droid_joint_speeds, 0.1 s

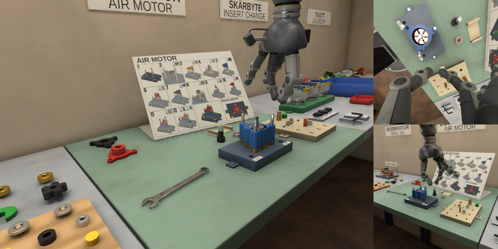R joints 27 36 13 125 -36 20 37, 494 -125 144, 7 -4 -100, 87 -49 9, 13, tips 0 -19 176, 30 124 157, 0 17 178, -30 123 158. Torso joints 938. Base. Camera 180 424 250, 76 -58 -28, -62 -78 -7

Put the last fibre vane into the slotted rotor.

[-0.12, 0.14, -0.42, -0.18, 0.36, -0.01, 0.69, 0.91, 0.000, 0.000, 0.000, 0.000, 0.000, 0.000, 0.000, 0.000, 0.000, 0.000, 0.000, 0.000, 0.000, 0.000, 0.000, 0.00]
